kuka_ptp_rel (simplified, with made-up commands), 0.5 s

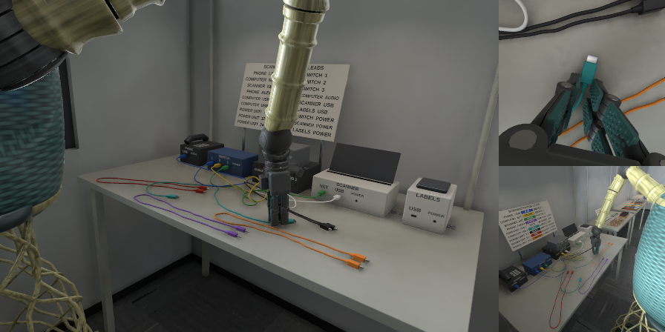R joints 125 27 9 117 -87 -24 105, 633 -325 800, 7 -6 -100, -62 -78 0, 16. Torso joints 683. Base. Camera -68 -806 1188, 73 62 -27, 66 -75 4

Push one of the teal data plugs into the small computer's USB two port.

PTP_REL {A1 5.12, A2 2.11, A3 1.63, A4 1.45, A5 5.73, A6 -4.02, A7 -8.20}
GRIP(0.0)
SET_torso({t1 1.3})
